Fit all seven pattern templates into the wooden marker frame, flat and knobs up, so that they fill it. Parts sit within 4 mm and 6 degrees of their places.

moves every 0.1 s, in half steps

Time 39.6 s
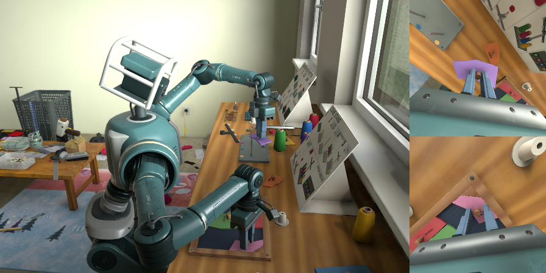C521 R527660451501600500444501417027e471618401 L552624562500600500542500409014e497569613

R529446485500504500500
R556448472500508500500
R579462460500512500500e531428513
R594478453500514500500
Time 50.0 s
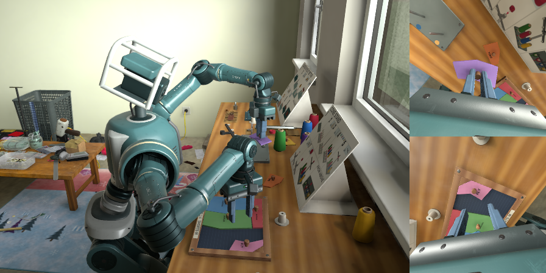C521 R523643457500600501411501455046e474609402 L552624562500600499542500409014e497569613

B500500497
B500501489
B499503477
B498505464
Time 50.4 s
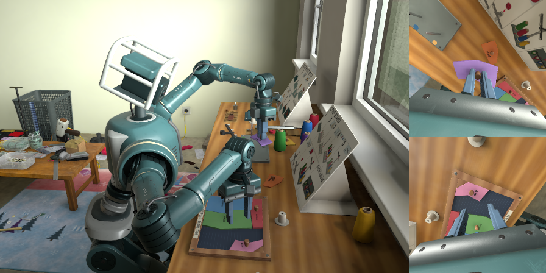C521 R521643455500600501410501457046e470609402 L553624560500600499540500408014e499569612

B498506452
B497507442
B497508434
B497509428
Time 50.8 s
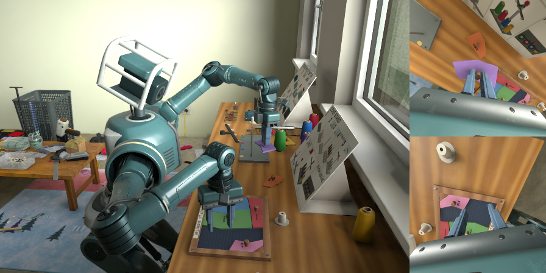C521 R505643445501600501404501473046e447609400 L554624542500600500523500403014e510569603

B497510423
B497510420
B497509420
B497509422
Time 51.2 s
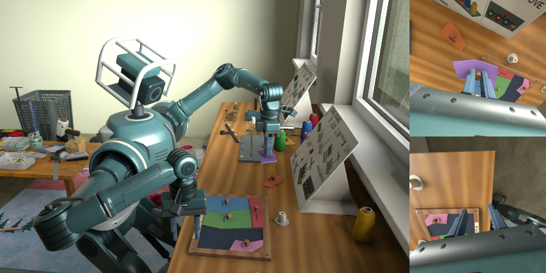C521 R482643435501600500400501496046e415609405 L551624519500600500501500400014e522569588

B497509427
B497509432
B498507439
B498506449
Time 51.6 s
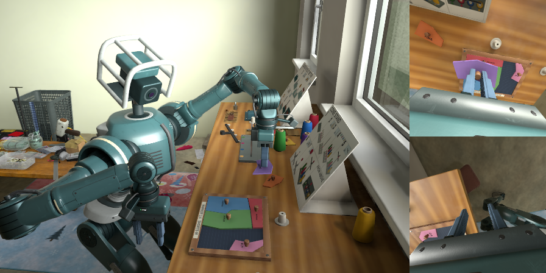C521 R460643431501600500401501516046e389609415 L545624499500600500481500402014e530569573

B498505460
B498503473
B499501486
hold
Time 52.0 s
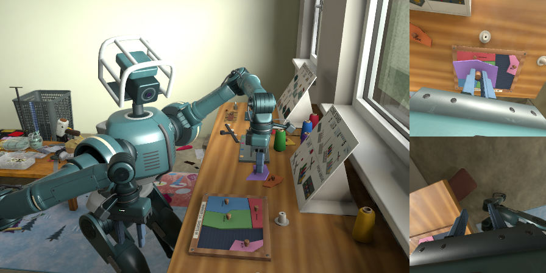C521 R450643431501600500403501525046e378609421 L540624491500600500472500404014e532569566

hold
hold
hold
hold
L490508490
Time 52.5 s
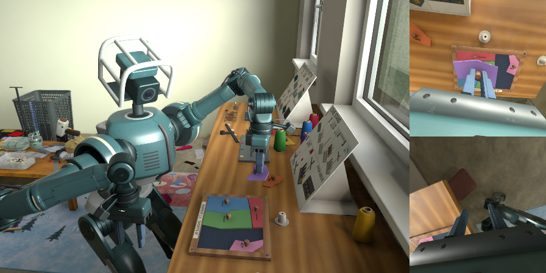C521 R450643431501600500403501525046e378609421 L541624491500600500472500404014e532569566

L480518477
L466532460500502500500
L455540448
L447548440500504500500
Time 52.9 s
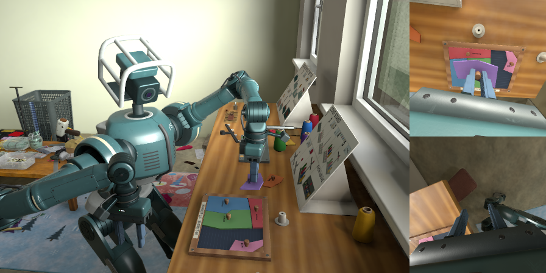C521 R450643431501600500403501525046e378609421 L535628485500600500471500404014e531571559

L444550436500504500500e478518435
L442552436500504500500e474520433
L443552437500504500500e472524434
L446554438
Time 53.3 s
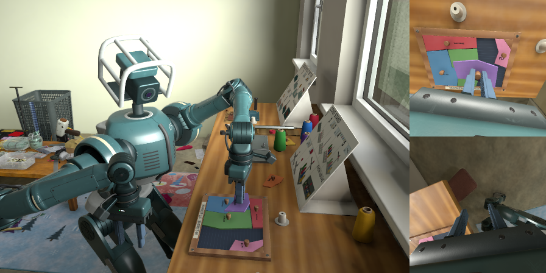C521 R450643431501600500403501525046e378609421 L522640471500600500468500405014e526576545

L451554442497504499500
L458550453
L466542465500502500500
L480536477
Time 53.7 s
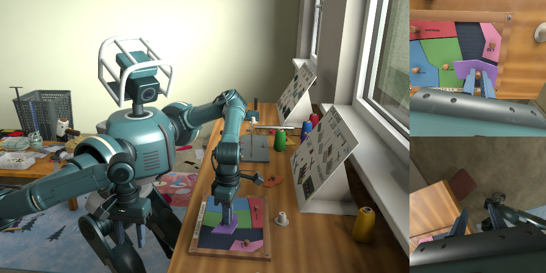C521 R450643431501600500403501525046e378609421 L514650461500600500467500406014e521582534

L488528486
L497516495
L499506498
hold
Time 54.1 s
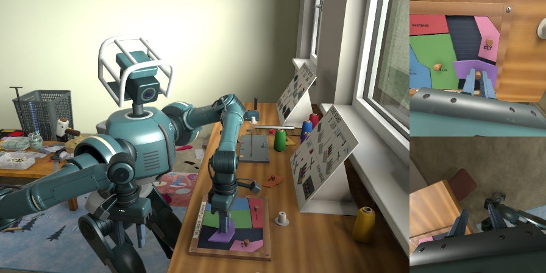C521 R450643431501600500403501525046e378609421 L511655459500600500467500406014e520585532

hold
L500508500500502500500
L499520498
L499526498
